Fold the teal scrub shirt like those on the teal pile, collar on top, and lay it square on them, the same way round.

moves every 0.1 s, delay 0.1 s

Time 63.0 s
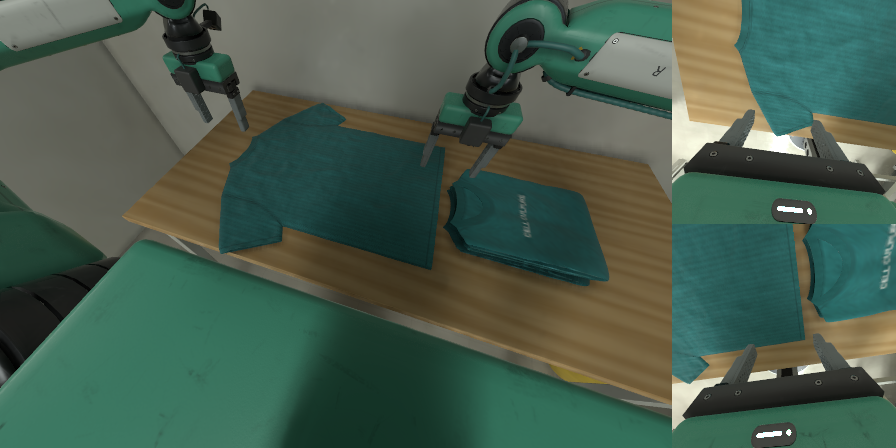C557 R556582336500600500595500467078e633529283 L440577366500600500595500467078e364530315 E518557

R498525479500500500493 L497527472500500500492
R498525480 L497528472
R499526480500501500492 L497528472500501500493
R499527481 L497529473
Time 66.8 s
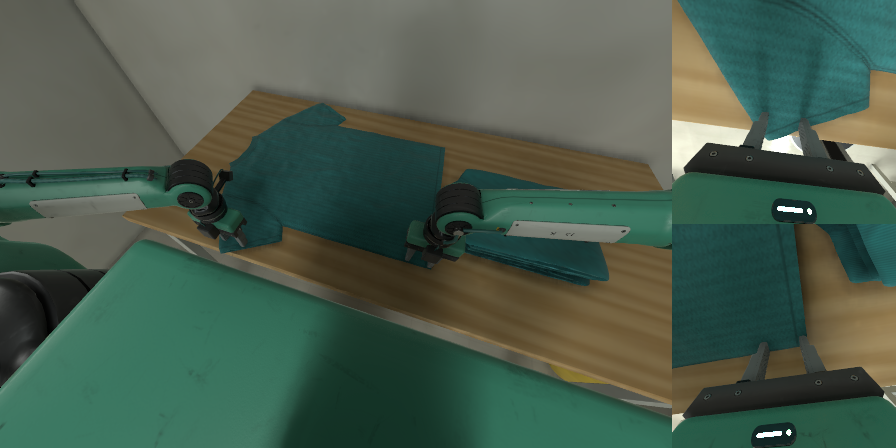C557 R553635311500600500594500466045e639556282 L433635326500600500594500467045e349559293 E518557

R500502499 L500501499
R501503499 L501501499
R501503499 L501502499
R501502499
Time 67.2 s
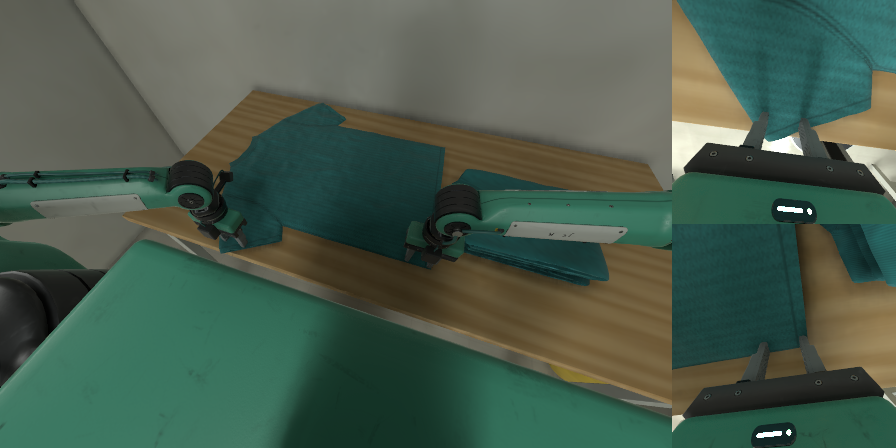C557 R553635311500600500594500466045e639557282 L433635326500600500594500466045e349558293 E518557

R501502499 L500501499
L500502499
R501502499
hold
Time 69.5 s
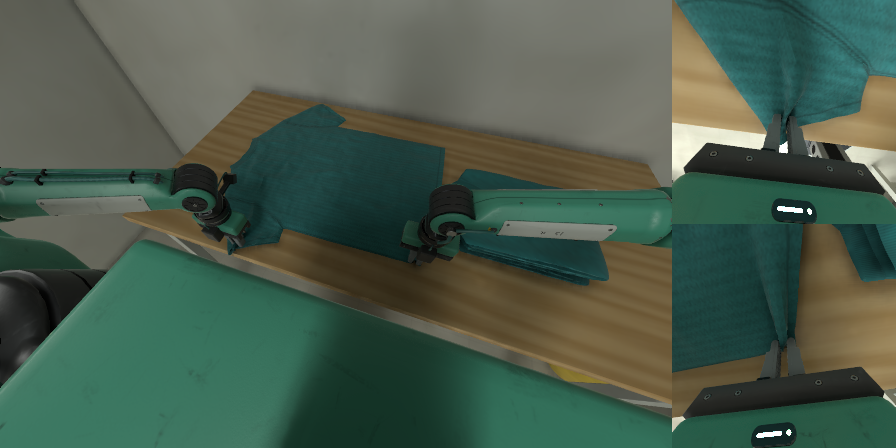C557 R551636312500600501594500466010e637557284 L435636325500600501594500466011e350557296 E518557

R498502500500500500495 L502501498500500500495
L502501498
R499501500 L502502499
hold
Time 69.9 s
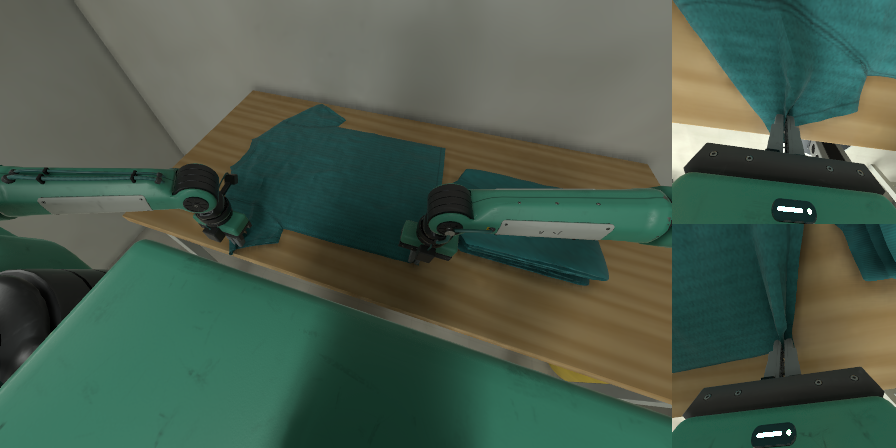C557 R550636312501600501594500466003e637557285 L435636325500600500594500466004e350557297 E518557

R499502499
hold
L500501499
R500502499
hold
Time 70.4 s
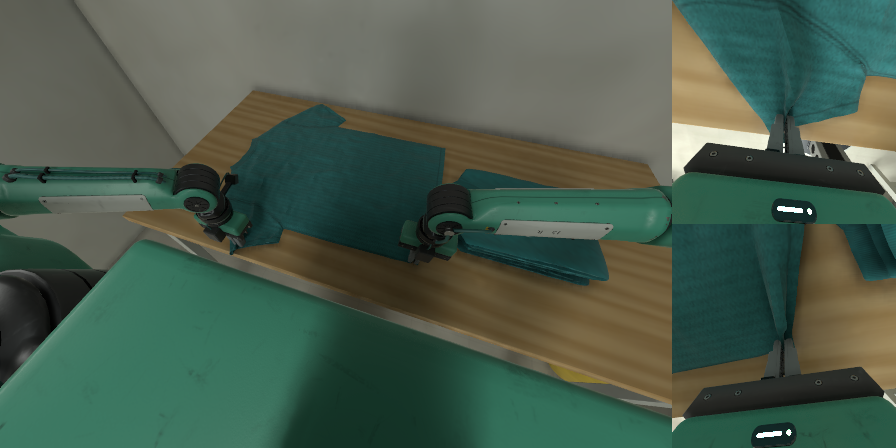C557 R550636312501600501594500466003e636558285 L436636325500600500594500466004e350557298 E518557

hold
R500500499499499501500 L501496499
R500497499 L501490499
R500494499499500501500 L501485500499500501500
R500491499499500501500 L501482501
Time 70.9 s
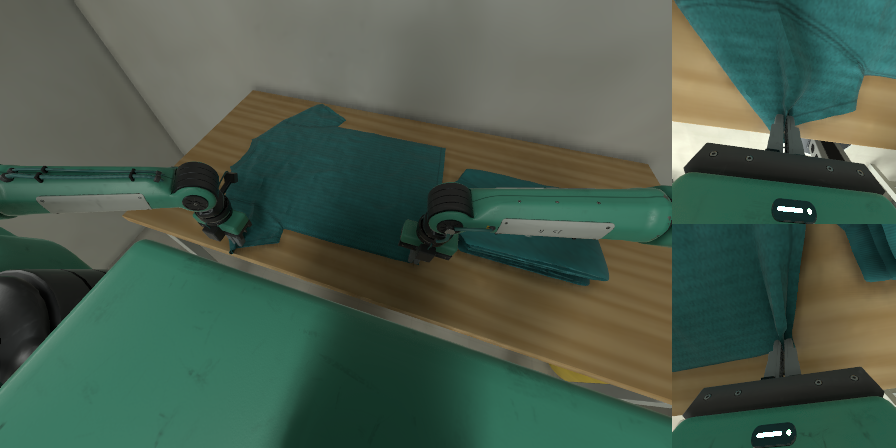C557 R550636312500600500594500467003e637557285 L436635325500600500594500466004e350557297 E518557

R501489501 L502478504
R502488502499500500500 L503476506499500500500
R502487503498500500500 L503476507498500501500
R502487504498500501500 L504477509498500501500
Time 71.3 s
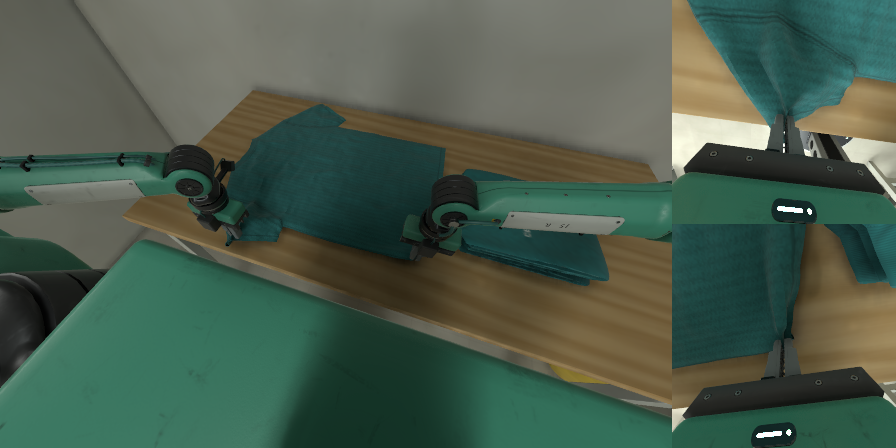C557 R550632313499600499594500467003e637555284 L436626327500600499594500466004e350556297 E518557

R503488505498500501500 L505477512498500501500
R503489506497500501500 L506477514498500501500e507492517
R503490506497500501500 L506479515497500501500
R503490507497500501500 L507480516497500501500
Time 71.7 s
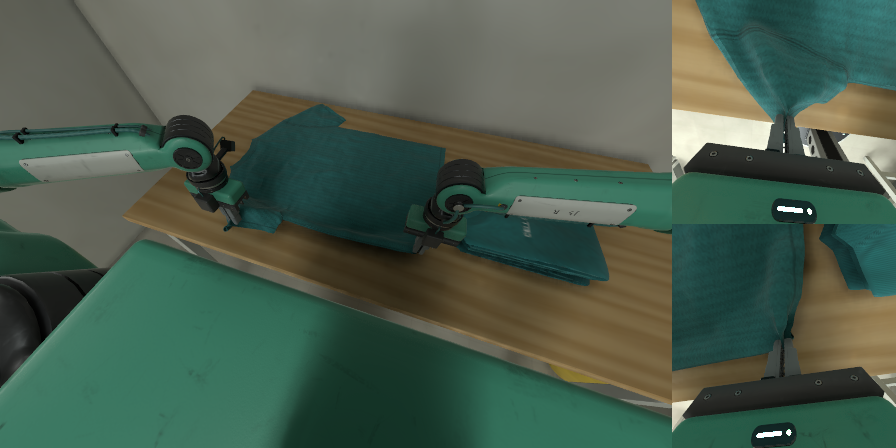C557 R551626315498600495594500467003e638553284 L438616332498600496594500467004e353552302 E518557

R504490508497500502500 L507480518497500501500
R504490509496500502500 L508482519496500502500
R505491509496500501500 L508483521496500502500
R504492510496500501500 L509484523496500502500
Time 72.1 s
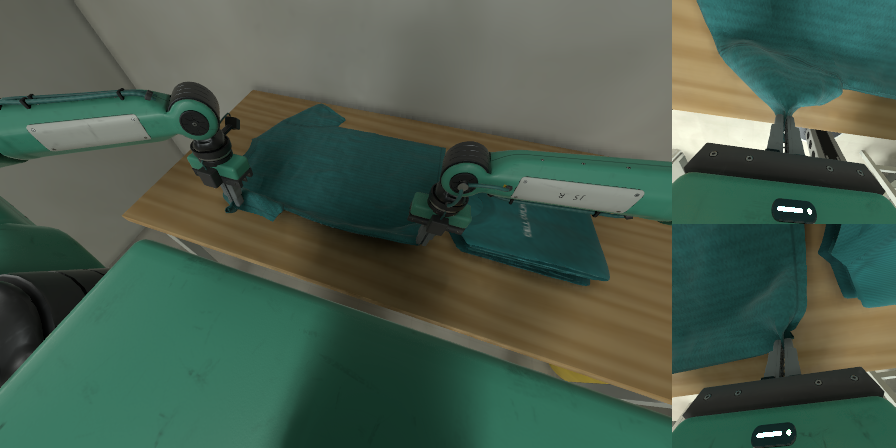C557 R552623318496599491594501467003e638551283 L441609338497600491594499467004e357548310 E518557

R504493510496500502500 L509486524496500502500
R505494511495500502500 L510488524496500502500
R506495511495500502500e496497504 L510489525495500501500
R505495512495500502500e497498504 L510490526495500502500
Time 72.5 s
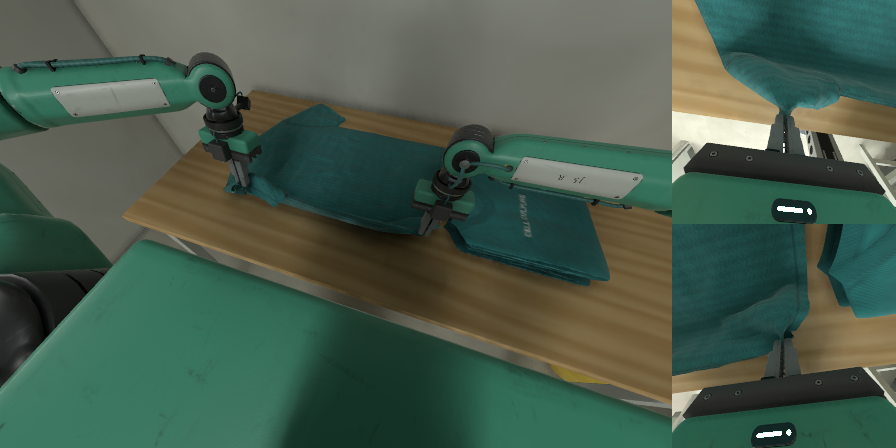C557 R554619323494598483594500467003e637551284 L445603350494598483594500467004e364542319 E518557

R505495512496500502500 L510491527495500502500
R505496512495500501500 L511493527496500502500
R505497512495500501500 L511496527495500502500
R505497513495500502500 L511497528495500502500e528489522
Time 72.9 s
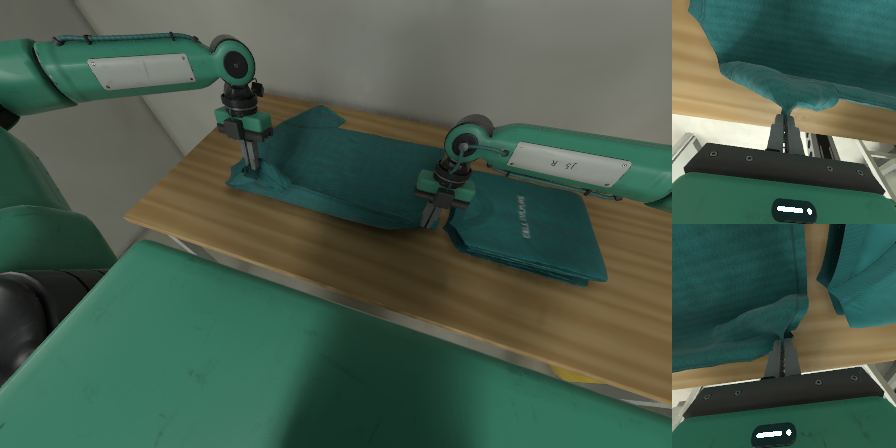C557 R556619328491597477594501467003e635552286 L448601360492597477594500467004e373539328 E518557

R506499513495500502500 L511498528495500502500e529489521
R506500512495500502500 L511498528496500502500
R505500512495500502500 L510501527495500502500
R505501512495500502500 L510503527495500502500
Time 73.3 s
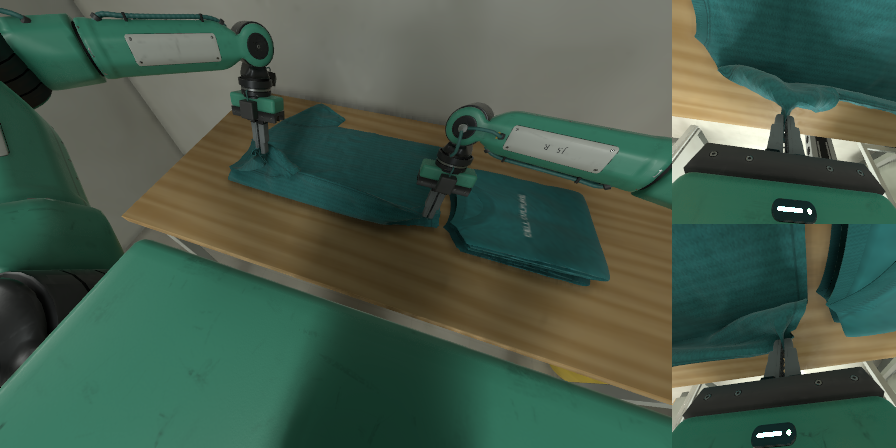C557 R558617334489594469594500467003e633553288 L453599372489594469594500467004e384534337 E518557

R505502512495500502500 L510505527495500502500
R505502512495500502500 L511506526496500502500
R505503511495500501500 L510508525496501502500e534504519
R504504511495500501500 L509509525496501502500e535505518
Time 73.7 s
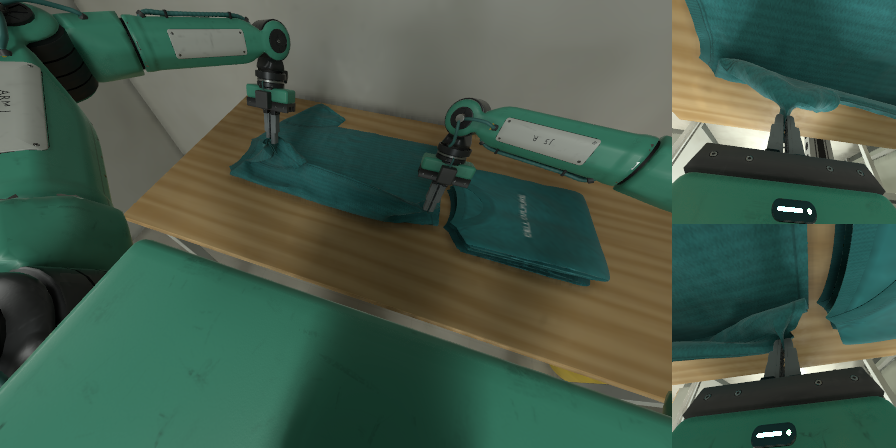C557 R560618340486591461594501467003e630555291 L457601385486591461594500467004e397536345 E518557

R504505510496500502500 L509511524496500502500e535509517
R504505509496500502500 L509512521496500501500e533512515
R503502505 L506507512498500501500
R501500501
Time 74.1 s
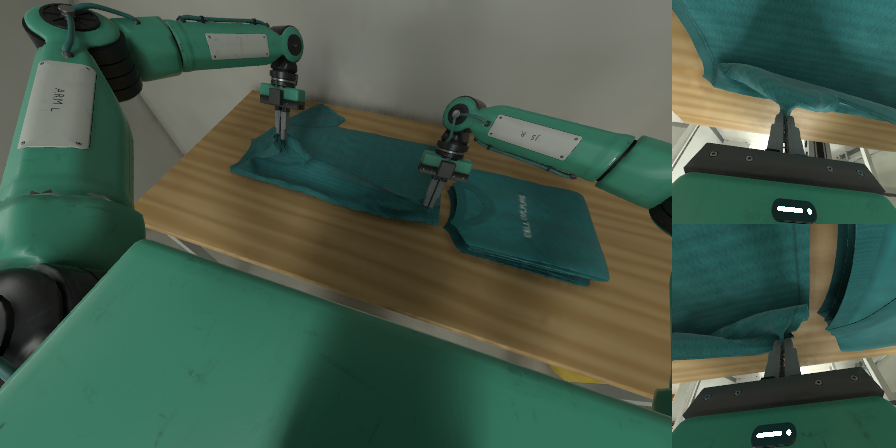C558 R562621344483588455594501467003e626558294 L461606395484588455594500467004e410538351 E518557

L499498498
hold
hold
hold
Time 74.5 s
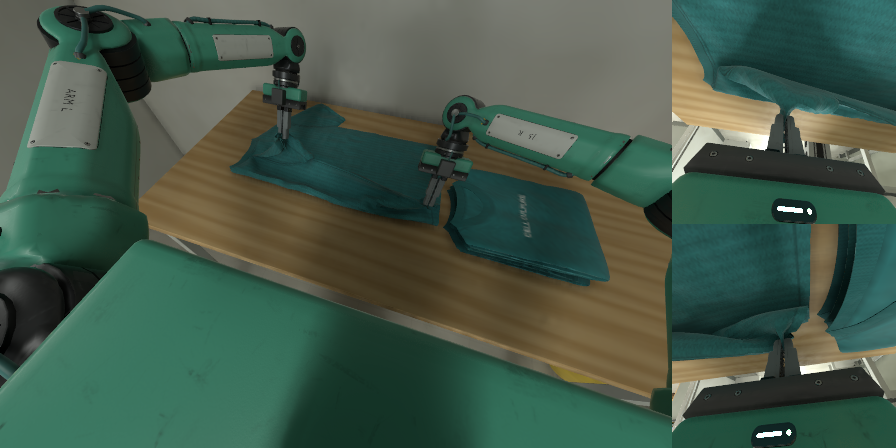C557 R562621345484587454594500467003e626558295 L462606397484588455594500467004e411539352 E518557

R500500500
hold
hold
hold
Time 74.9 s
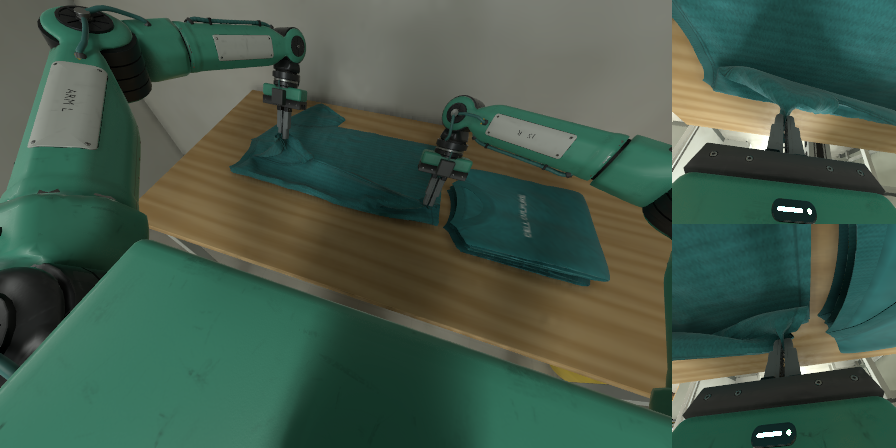C558 R562621345483587454594500467003e625558295 L462606397484587454594500467004e411539352 E518557

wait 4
R500497497499500500500 L499494496
R500495495 L498490492499500500500
R499493494499500500500 L497486490498500500500
R499492493499500501500 L497485488498500501500
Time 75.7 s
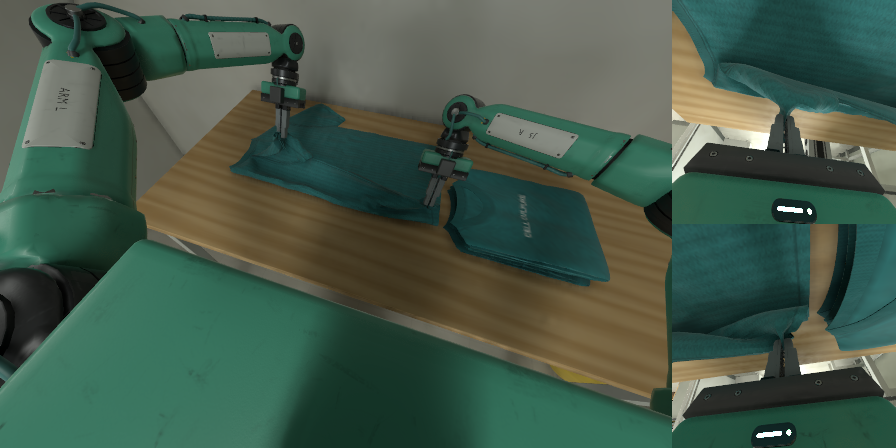C558 R562620344483587453594500467003e626558295 L461604395484587454594500467004e410538351 E518557

R498492492498500501500 L497485487498500501500
R498492491498500501500e500495501 L496485486498500501500
R497492491498500500500e499495501 L495484484498500501500
R497491490498500500500 L494483483498500501500
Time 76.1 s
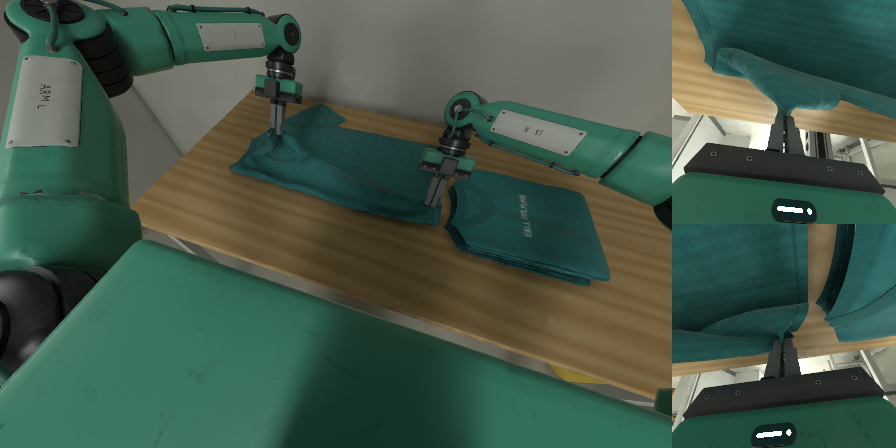C558 R561616341482586451594500467003e627556294 L459598390483586451594500467004e406535349 E518557

R497491489497500501500 L494483482497500501500
R497492489497500501500 L494484480
R497492489497500501500 L493484479498500501500e489493493
R497491488497500501500 L492483478498500501500e488492492
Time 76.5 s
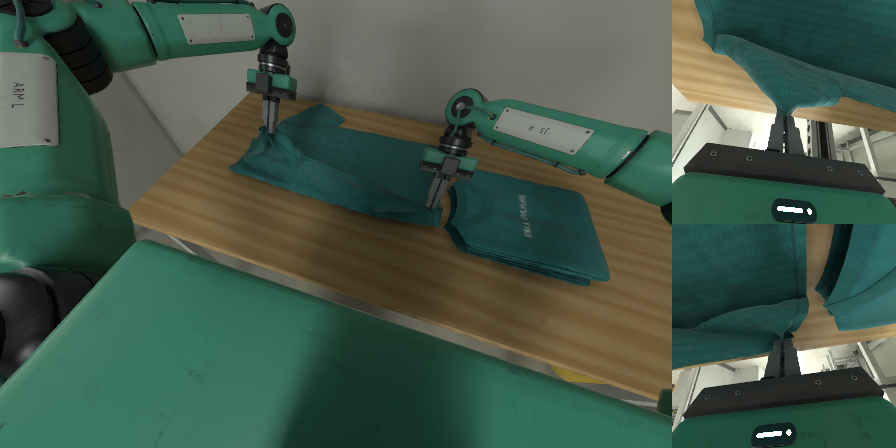C557 R559614338482584448594500467003e627555293 L457592383482584449594500466004e401533347 E518557

R497491487496500501500 L493483476497500501500e488494492
R497492487496500501500 L493485476e488496492
R496494487497500502500 L493488478498500501500
R496496488497500502500 L493491480498500501500
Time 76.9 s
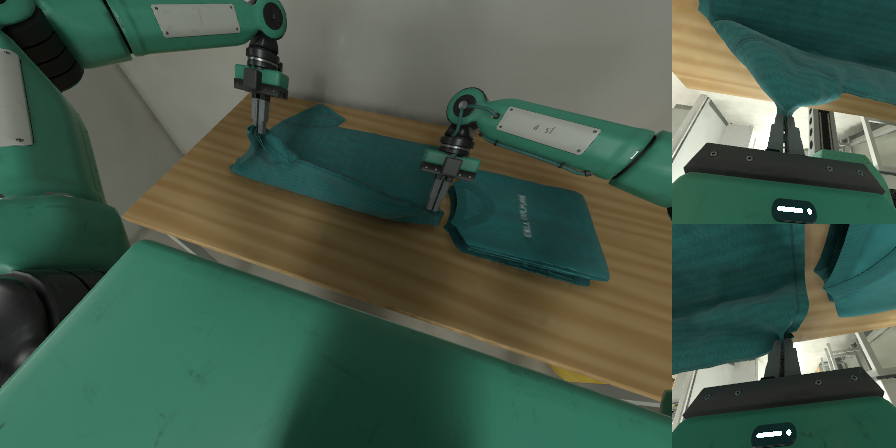C557 R558610333481580444594499467003e629555292 L453586373481582446594500466004e395530342 E518557

R497498489497500501500 L494496481498500501500
R497501489497500501500 L495500483498500500500
R497504489497500501500 L496503486498500500500
R497506490497500501500 L497505487
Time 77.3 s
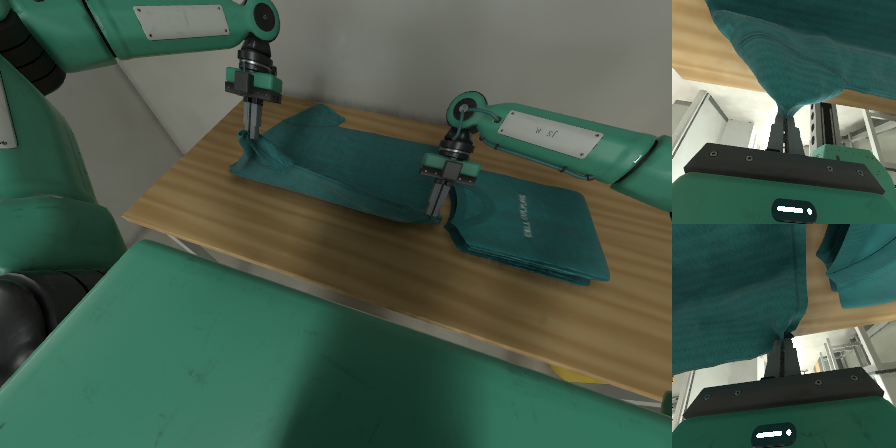C557 R556610328479577440594500467003e630556291 L451585366480581444594500466004e390530339 E518557

R498507491498500501500 L497507488499500501500
R498508491498500501500 L497508490499500501500
R498508492 L498509491
R498507493498500501500 L498509493499500500500
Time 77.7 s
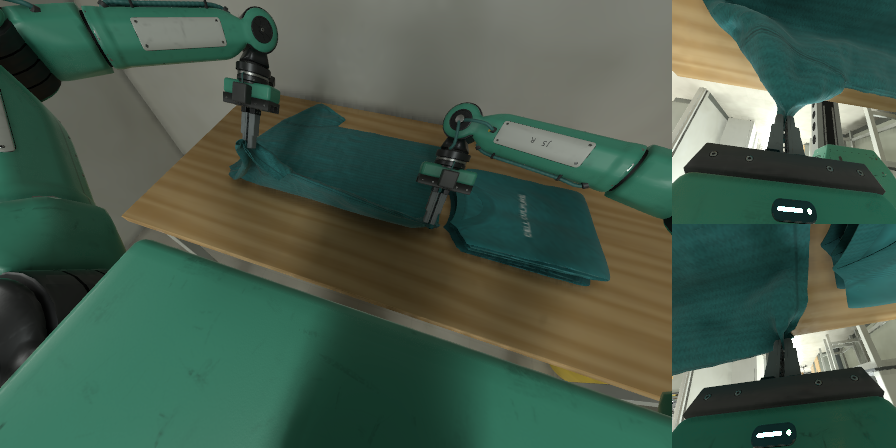C557 R555614325478575438594500467003e630558291 L449588362479579443594500466004e387532338 E518557

R499504495 L499505495
hold
hold
hold
hold
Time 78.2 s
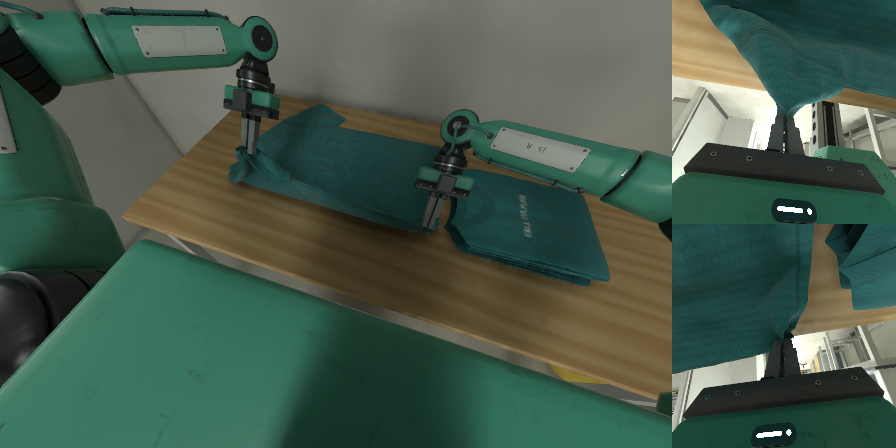C557 R555615324478574437594500467003e630560290 L449590361480579442594500466004e386534338 E518557

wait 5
R501500500 L502503503
R501502501 L503507507e510499507
R502504503 L504510510
R502504504499500500500 L505511511
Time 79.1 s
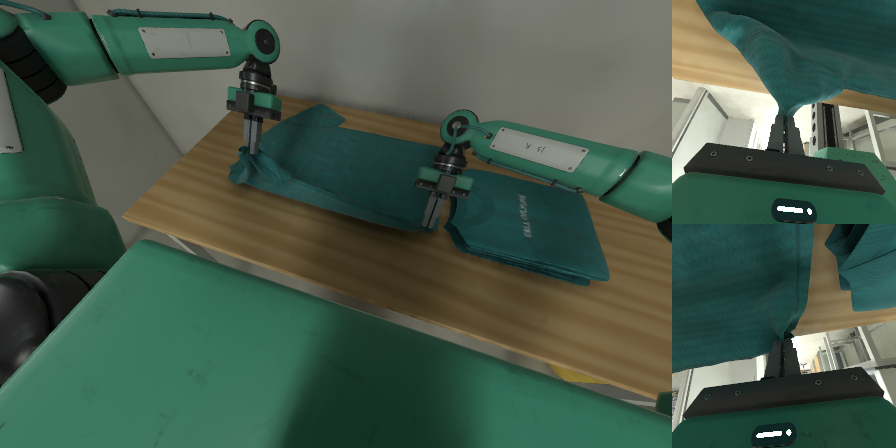C557 R555616324478574437594500467003e630560291 L449592362480579442594500466004e387534339 E518557

R502504504 L505513511
R502505504499500500500 L506513512
R502506504 L506514514
R503506505499500501500 L506515515
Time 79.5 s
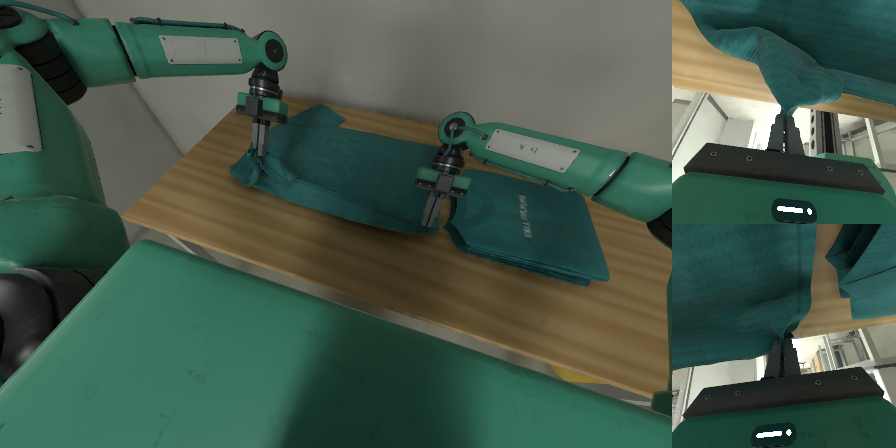C557 R556618327477573435594499467003e629562292 L452598368480579442594500466004e392535342 E518557

R503505505 L507516516
R503505506499500500500e494501505 L507517516
R503506506499500500500 L507517517
R503506506 L507517517
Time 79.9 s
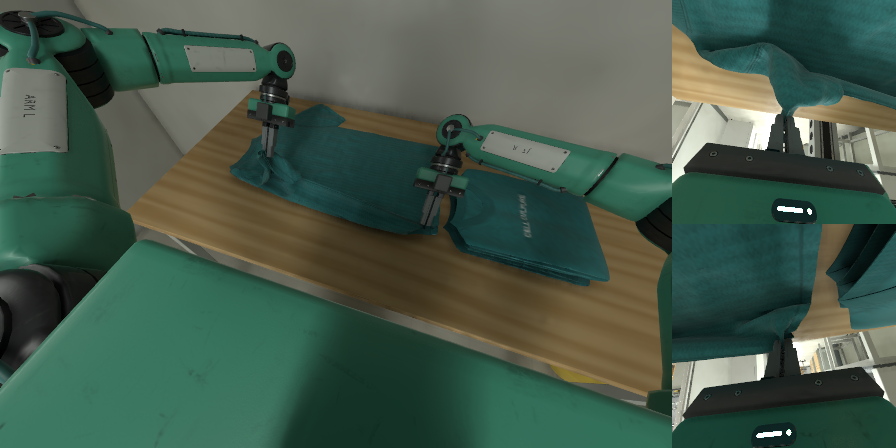C557 R556621330477572434594500467003e627563293 L454606376479579442594500466004e398539346 E518557

R503507506499500500500 L507517517e523508512
R503506506 L507517517
R503506506499500501500 L507517517
R503506506 L506517516
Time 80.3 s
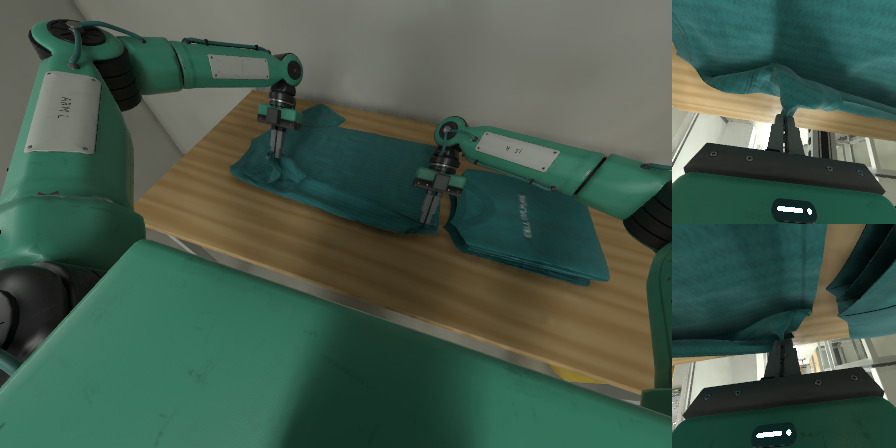C557 R557624332477571433594499467003e625565295 L457612383479579442594500466004e406542350 E518557

R502506505 L506517516
R502506505499500500500 L506516515
R502505505 L506514514
R503505505 L506513514
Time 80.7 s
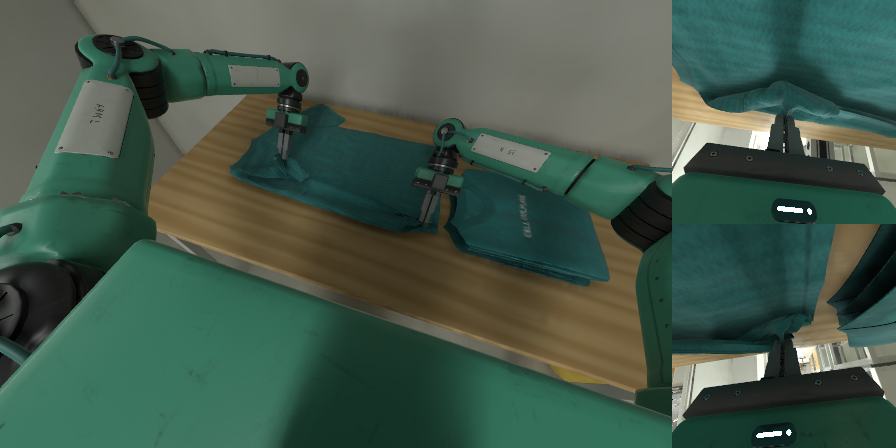C557 R558627335476569432594500466003e623567296 L459621391480579442594500467004e413547354 E518557

R503504504500500500500 L505512513
R502504503 L505512511
R501503503 L504510509
R501503503499500500500 L504509507
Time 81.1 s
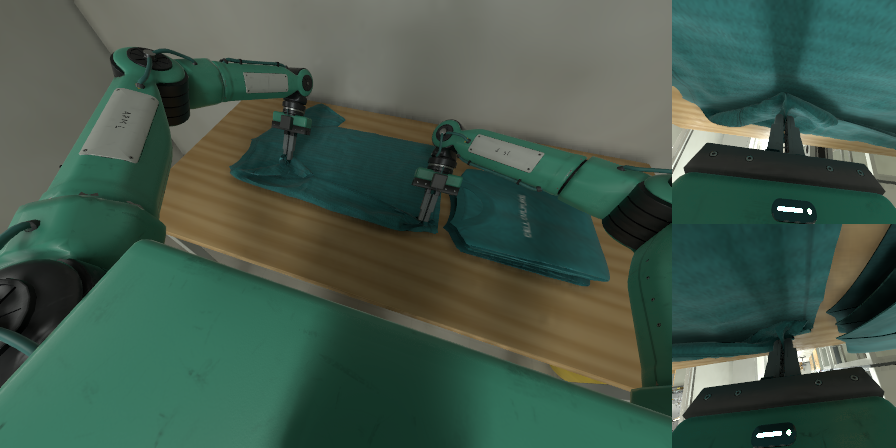C558 R559629337476569432594500466003e621568297 L461625396480579442594500467004e421552356 E518557

L502504504
L501501501
hold
hold
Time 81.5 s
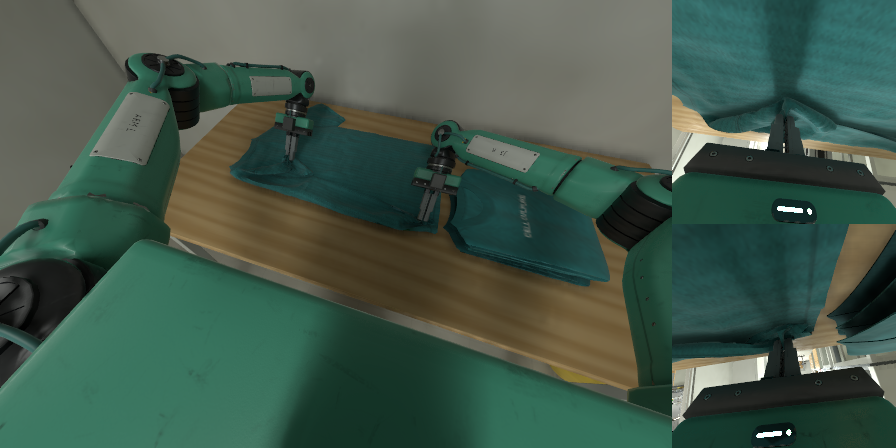C558 R559630338476568431594499466003e620569298 L462628398479579442594500466004e424554356 E518557

hold
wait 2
R502500501 L501499501
R503501504 L501500504499500501500e515503503
R504502506500500501500 L502502506
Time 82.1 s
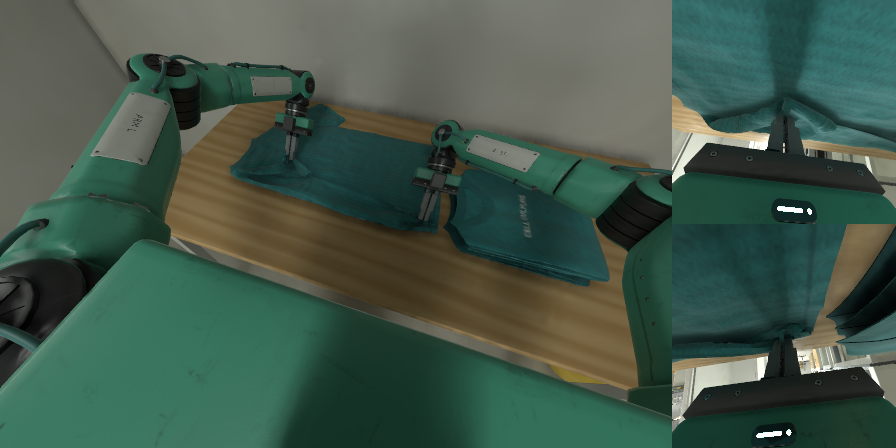C557 R560630339476568431594499466003e620569298 L462628399479579442594500467004e424555357 E518557

R504503507 L503502508
R504503508 L502503508499500500500
R504502508 L502502509
R505502508499500500500 L502503508499500501500
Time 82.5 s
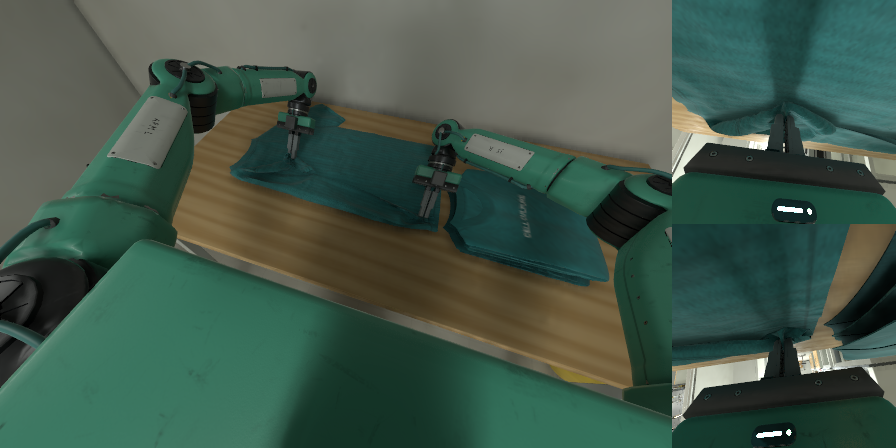C557 R561631343475568431594500466003e618570299 L463630403479577440594500467004e431557358 E518557

R505503507 L503502508
R504503506 L503502506
R503502505 L502501504
L501500501
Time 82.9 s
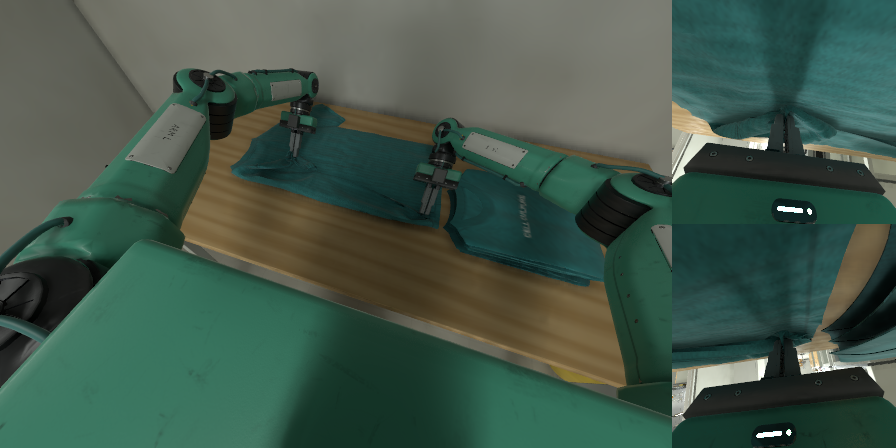C558 R563632345475567430594500466003e615571301 L464631406479577440594500467004e438561358 E518557

L500499500500500500500
L500499499
hold
hold
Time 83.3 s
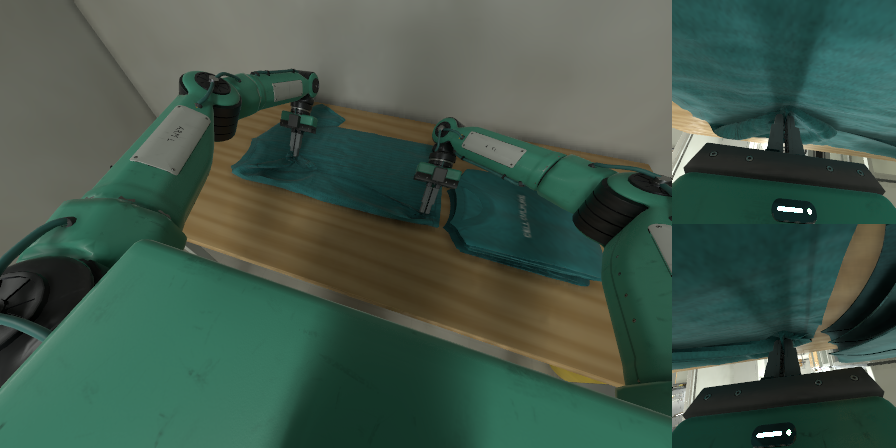C557 R563632346475567430594500466003e614571301 L464631407479577439594500467004e440562358 E518557

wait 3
L499500498
hold
L500499498
hold
R500500498 L500498497
R499500496 L499498495
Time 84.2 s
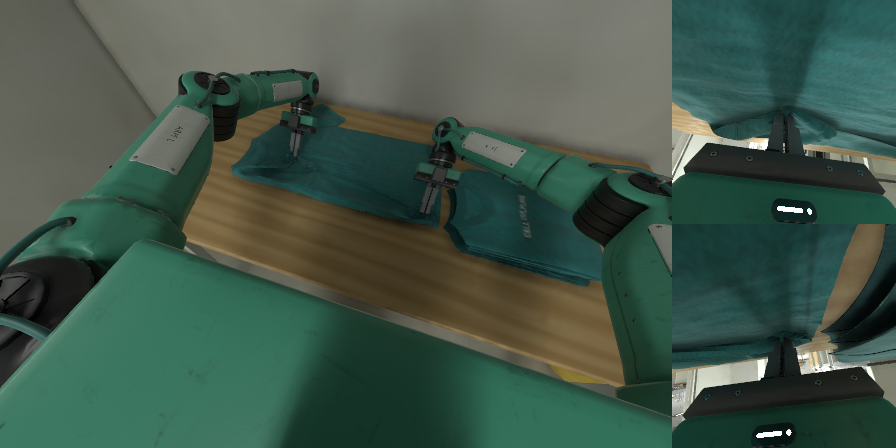C557 R563632346475567430594500466003e614571301 L464632407479577439594500467004e439562358 E518557

R498499493 L498497492
R498498491 L497497490
R497498490 L496496489
R497498489 L497496489
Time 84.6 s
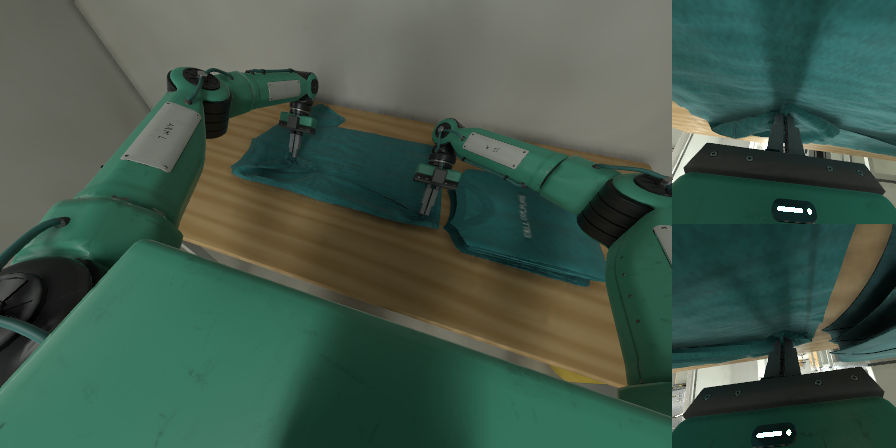C558 R563632345475567430594500466003e616571300 L464631405478577440594500467004e435560358 E518557

R497497489 L497496489
R497497490 L497496488
R497497490e502498500 L496496488e493495500
R497497490e502496500 L497496489e494495500
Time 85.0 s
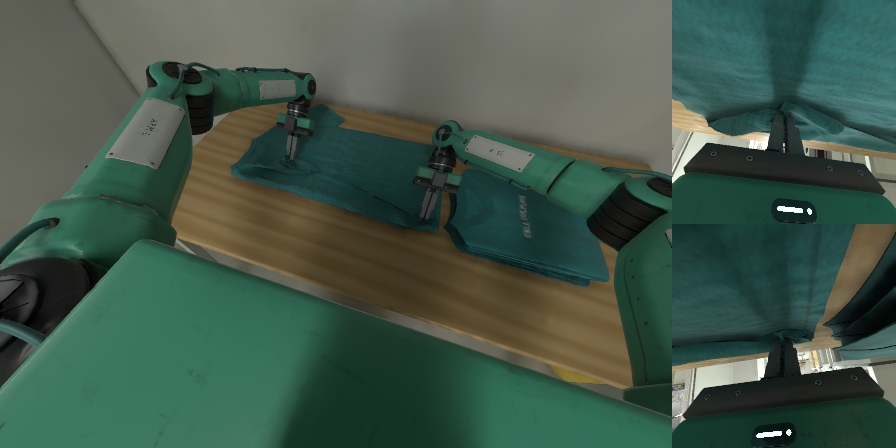C558 R561631341475567430594500466003e619571298 L462630401478577440594500467004e428557357 E518557

R498497491e502500499 L497496490e496497499
R498497493500500501500e502501498 L497497492
R499498494 L498498494
hold
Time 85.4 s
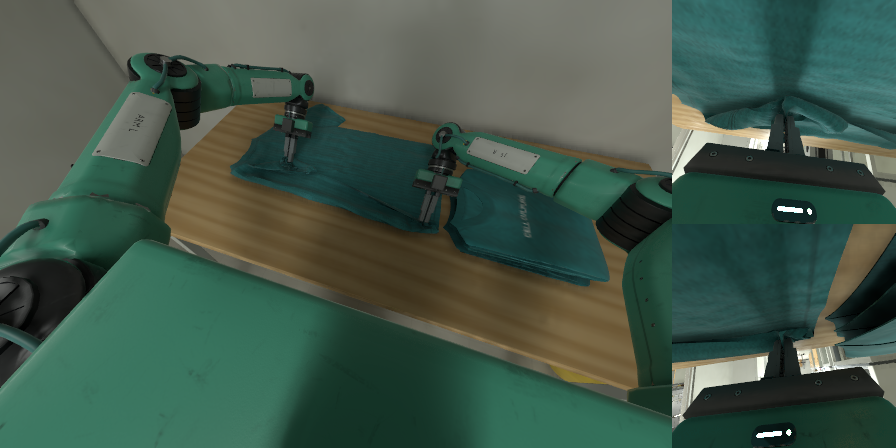C558 R560630338475567430594500466003e621570297 L461629397478577440594500467004e424554356 E518557

L500498498
hold
hold
R499499499500499499512 L500499498499501500511
R499498499500499499527 L500499498499501500526
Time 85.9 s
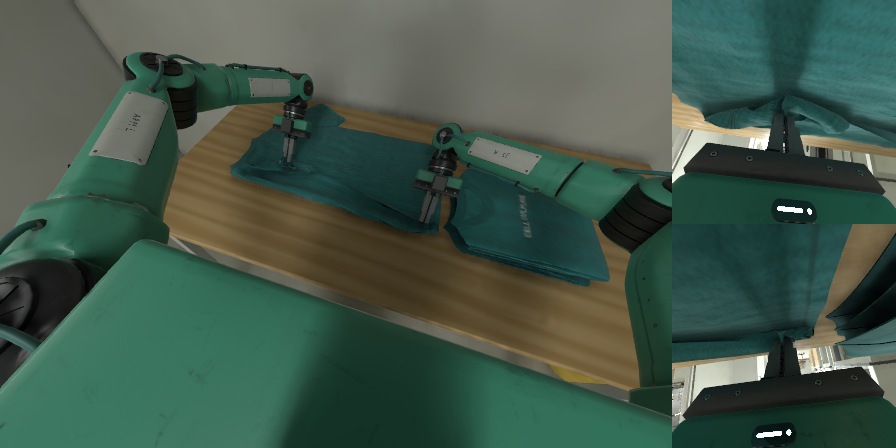C558 R560630337475567430594500466003e621569297 L461628396479577439594500467004e423554356 E518557

hold
L500499499
hold
R500500499500500500515 L501499499500500500515
hold
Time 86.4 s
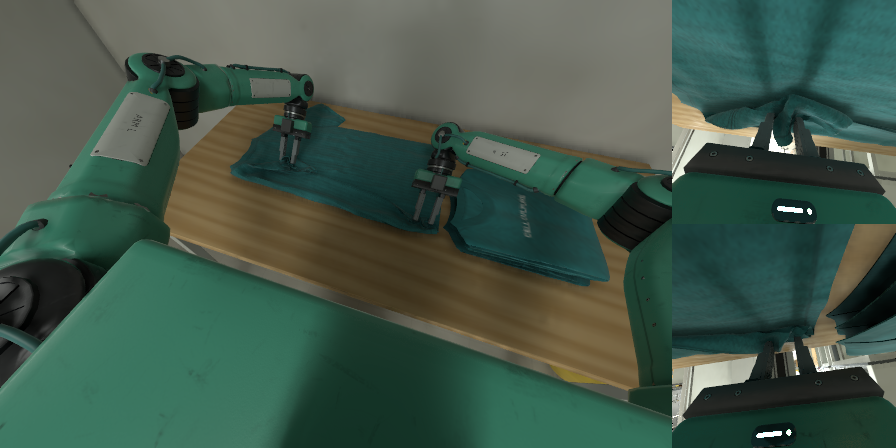C558 R560630337476567430594500467030e621569297 L461629396478576439594500466030e424554356 E518557

R500499499500500500505 L500499499501500500505
hold
hold
hold
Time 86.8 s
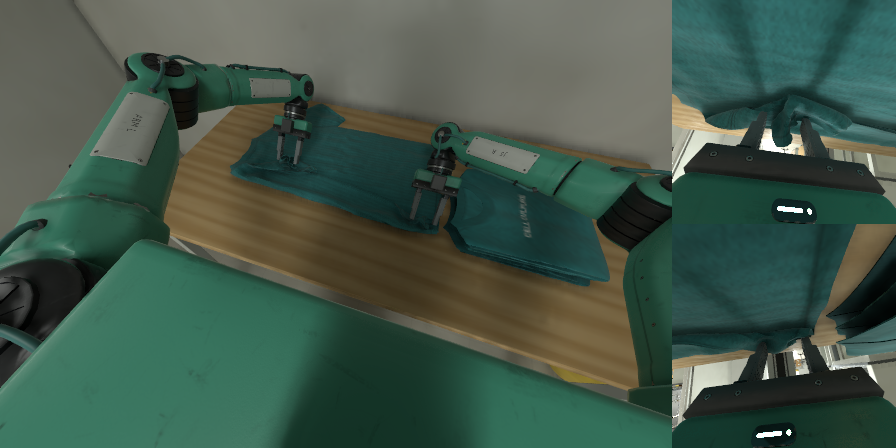C558 R560630337476567430594500467050e620569298 L461629396478577439594500466050e423554356 E518557

R503500505502500499500 L503499505502500500500
R505501512505500499500 L505499511504500499500
R506500517507500498500 L506500516505500498500
R506500518507501498500 L507500517506500498500
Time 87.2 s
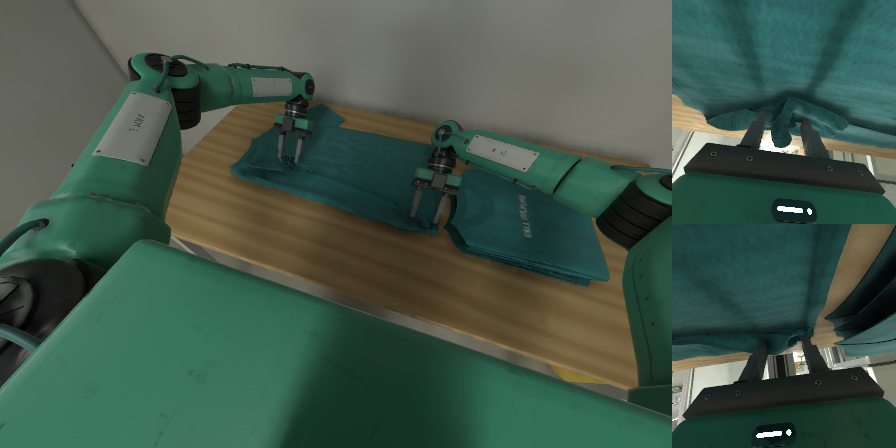C557 R560630339477569431594499467050e620569298 L461629398478578441594500466050e425554357 E518557

R507500518508501497500 L508499518507500498500
R507500518509500497500 L507498519507500498500
R507499518510500497500 L507499520508500497500
R506499517510500497500 L508499520509500497500e515500502
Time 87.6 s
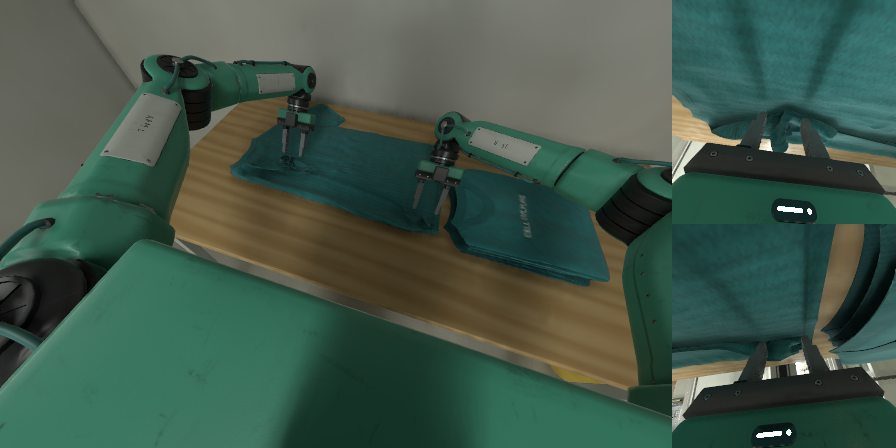C558 R563630348479577440594500466050e618566299 L464629407481584449594500466050e430555357 E518557

R506498517511500496500 L508497520509500497500e514499501
R506497516511500496500 L508495519509500497500e513499501
R506496515511500496500 L507494518509500497500
R506494515511500496500 L506492517510500497500
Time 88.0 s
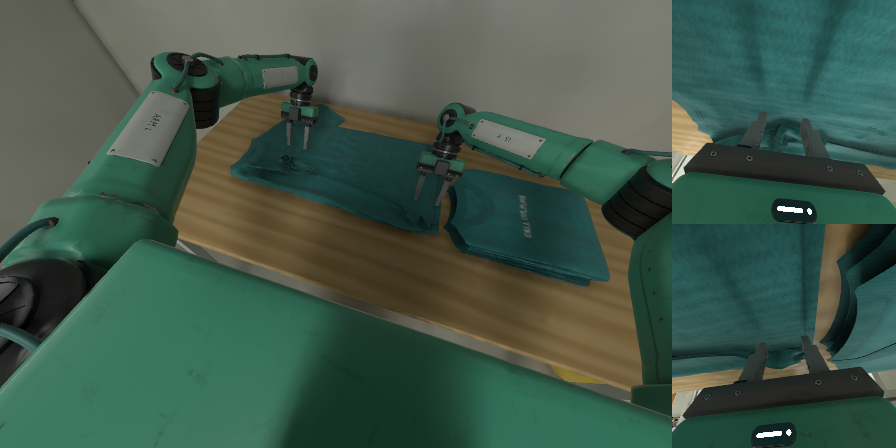C558 R566630355483586453594500466050e618563300 L468628416485590459594500466050e434554358 E518557

R505493513511500496500 L506491514510500496500
R505490512512500496497 L505489511510500496500
R505486511512500496500 L503485510510500497500
R505482510511500496500 L504482508509500497497
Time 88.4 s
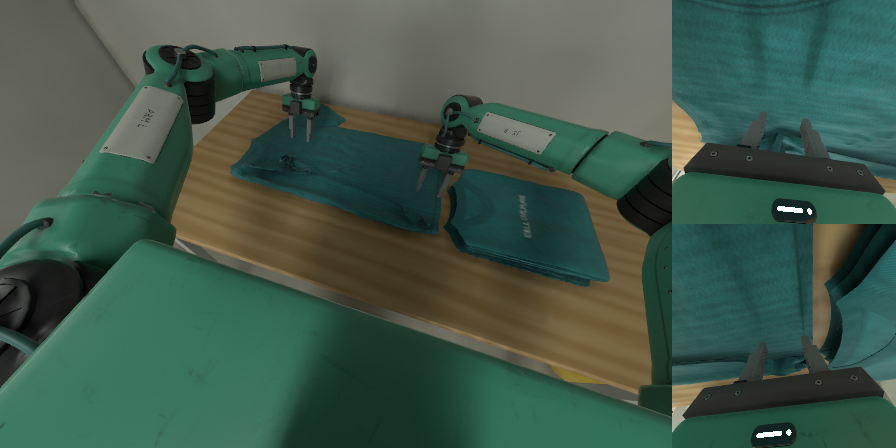C558 R568627361489594467594500467049e620559298 L470625422490596472594500466050e432551357 E518557

R504478510510500497500 L503479507509500497500
R503475509510500497500e503481497 L503477507508500497500e493487497
R503473508510500497500 L502475506508500497500e493485497
R503472506509500497500 L502475504508500497500e492485497
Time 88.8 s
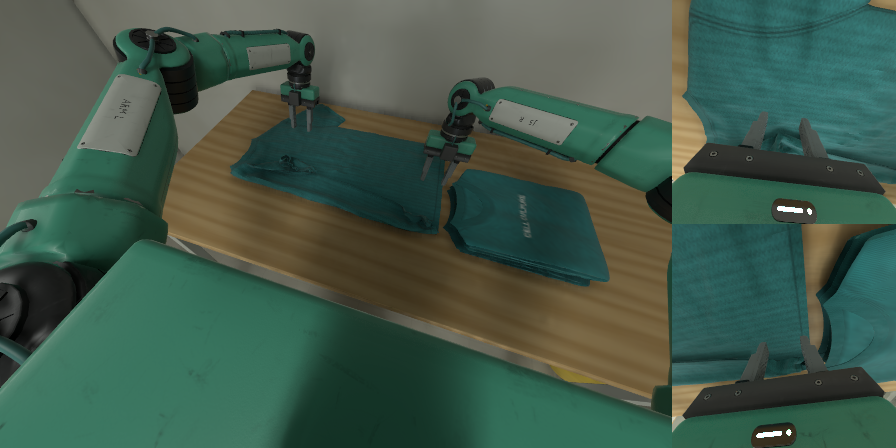C558 R570619366493598482594500467047e623552297 L471617426494599485594500466047e426545356 E518557

R503473505508500497500 L502475503507500497500
R502474505508500497497 L501476503506500498500
R502476504507500498500 L501478502505500498500
R502478502506500498500 L501480501505500498500
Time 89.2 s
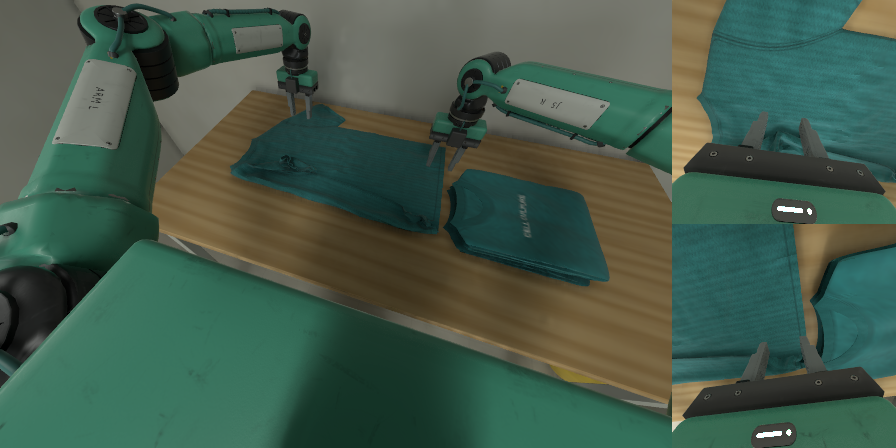C557 R571608369498600494594500467044e625544294 L472607429498600495594500466047e421539355 E518557

R501486500 L500487500
hold
hold
hold
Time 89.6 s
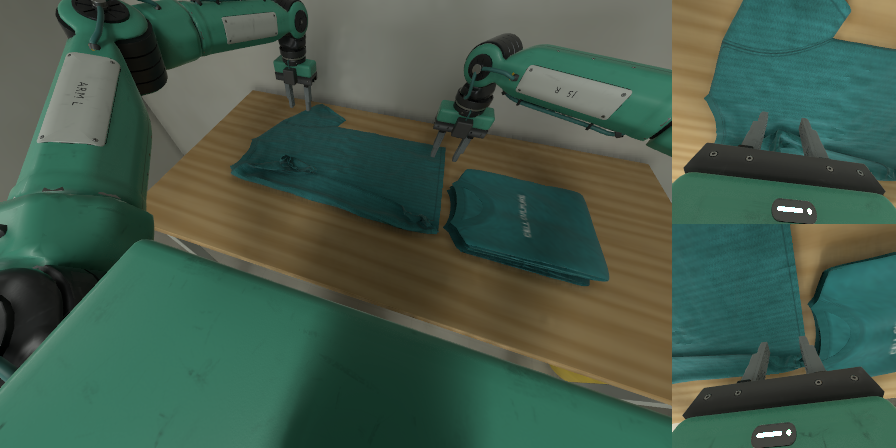C557 R571602370500600500594500467044e626541293 L472602429500600499594500466047e419536354 E518557

hold
hold
L500498498
L501498498
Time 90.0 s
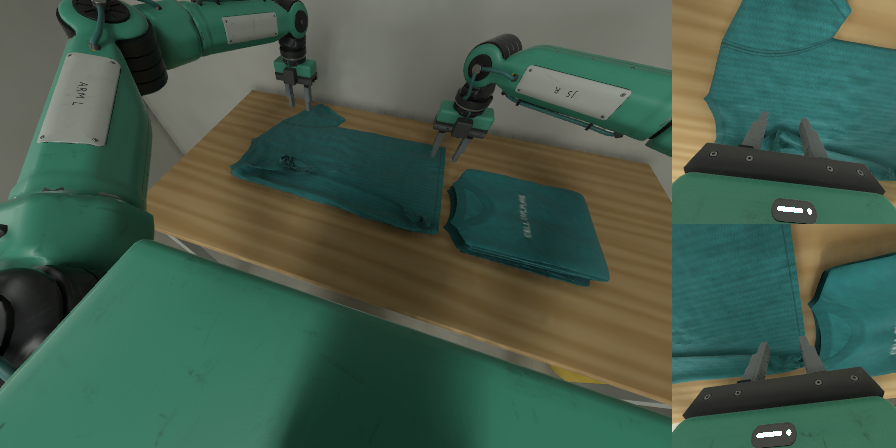C557 R571602370500600500594500467044e626541293 L472602429500600499594500466047e419536354 E518557

L501498498
R500499498
hold
hold
R499499496500504500500 L497499494501503500496
